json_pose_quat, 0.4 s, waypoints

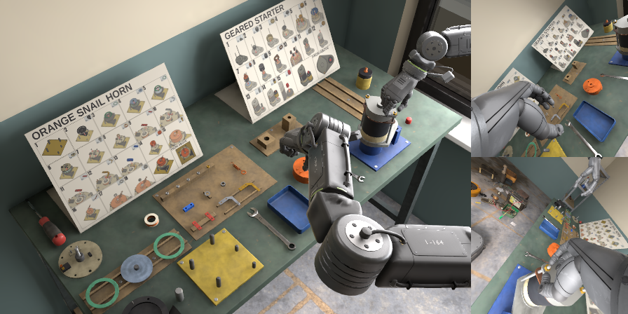R 531 -143 181, 0 -4 -100, 14 99 -4, 9, tips 15 24 90, 14 55 92, 5 36 62, -8 34 55, -18 33 50. L 532 237 272, 0 0 -100, -97 26 0, 37, tips 13 -14 105, 20 -64 105, 6 -64 106, -8 -34 55, -18 -32 50. Base. Camera 23 863 1164, 51 -43 -74, -66 -75 -1
{"right": {"position": [0.531, -0.143, 0.181], "rotation": [0.000, 0.069, 0.997, -0.018], "gripper": 0.009, "thumb": [0.015, 0.024, 0.090], "index": [0.014, 0.055, 0.092], "middle": [0.005, 0.036, 0.062], "ring": [-0.008, 0.034, 0.055], "little": [-0.018, 0.033, 0.050]}, "left": {"position": [0.532, 0.237, 0.272], "rotation": [0.000, -0.609, 0.793, 0.000], "gripper": 0.037, "thumb": [0.013, -0.014, 0.105], "index": [0.020, -0.064, 0.105], "middle": [0.006, -0.064, 0.106], "ring": [-0.008, -0.034, 0.055], "little": [-0.018, -0.032, 0.050]}, "base": [0.000, 0.000, 0.000]}

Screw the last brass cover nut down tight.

{"right": {"position": [0.529, -0.139, 0.181], "rotation": [-0.003, -0.153, 0.988, -0.007], "gripper": 0.000, "thumb": [0.016, 0.034, 0.086], "index": [0.016, 0.046, 0.088], "middle": [0.005, 0.036, 0.058], "ring": [-0.008, 0.034, 0.052], "little": [-0.018, 0.033, 0.048]}, "left": {"position": [0.532, 0.238, 0.272], "thumb": [0.014, -0.015, 0.105], "little": [-0.018, -0.032, 0.049]}}
